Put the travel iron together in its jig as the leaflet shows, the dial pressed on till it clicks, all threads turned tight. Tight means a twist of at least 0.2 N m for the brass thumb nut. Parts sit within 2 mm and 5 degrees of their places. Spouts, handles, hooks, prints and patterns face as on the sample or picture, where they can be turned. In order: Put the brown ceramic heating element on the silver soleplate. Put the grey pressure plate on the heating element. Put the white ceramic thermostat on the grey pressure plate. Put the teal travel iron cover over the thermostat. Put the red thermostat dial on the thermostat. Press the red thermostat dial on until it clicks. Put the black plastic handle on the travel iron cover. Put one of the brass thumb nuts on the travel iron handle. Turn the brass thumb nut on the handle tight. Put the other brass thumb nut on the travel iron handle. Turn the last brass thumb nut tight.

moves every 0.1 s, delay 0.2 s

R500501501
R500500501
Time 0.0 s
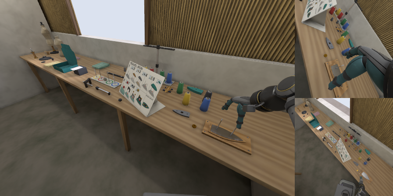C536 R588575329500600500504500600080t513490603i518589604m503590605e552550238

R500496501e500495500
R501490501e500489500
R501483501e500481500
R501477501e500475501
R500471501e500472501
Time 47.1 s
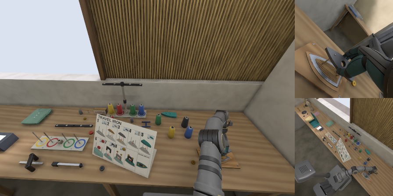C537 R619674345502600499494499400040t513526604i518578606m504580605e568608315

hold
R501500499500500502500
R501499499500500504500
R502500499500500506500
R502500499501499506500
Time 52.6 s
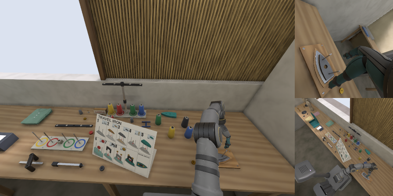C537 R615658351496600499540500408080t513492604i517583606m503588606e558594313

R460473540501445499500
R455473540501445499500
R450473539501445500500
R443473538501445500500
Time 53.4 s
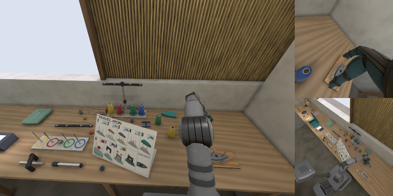C537 R589642374500600498600500502080t513492604i517583606m503588606e538574301

R422473518501448501500
R428476512501454501500
R438480508501462501500
R454486504501472501500
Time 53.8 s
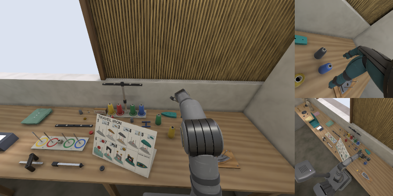C537 R566634382500600499583500556080t513492604i517583606m503588606e536566291

R467491502500480501500
R481495500
R491498500500494500500
hold
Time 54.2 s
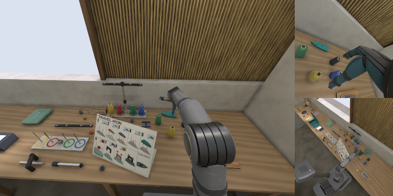C537 R549628384500600500558500582080t513492604i517583606m503588606e537563285

hold
hold
hold
hold
hold
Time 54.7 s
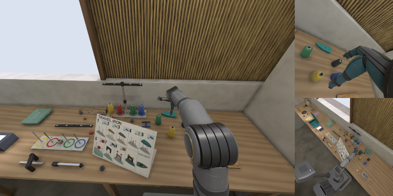C537 R546627384500600500554500584080t513492604i517583606m503588606e537563284

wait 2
B500501500
R501501500 B500505500
R501501500 B500512500
B500519500
B500525500
B500531500
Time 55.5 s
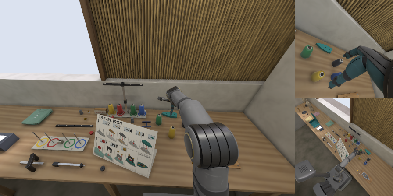C537 R546627384500600500554500584080t513492604i517583606m503588606e535563284

B500537500
B500543500
B500548500
B500553500
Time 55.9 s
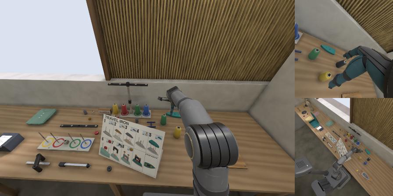C537 R541624384500600500554500584080t513492604i517583606m503588606e531560284

B500558500
B500563500
B499567500
B499570500
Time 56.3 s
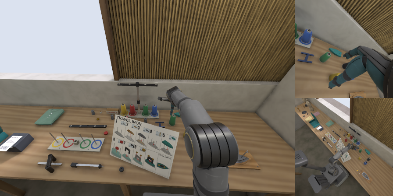C536 R540619387500600500553500585080t513492604i517583606m503588606e530555287

B500572500
B500575499
B500577499
B500579500
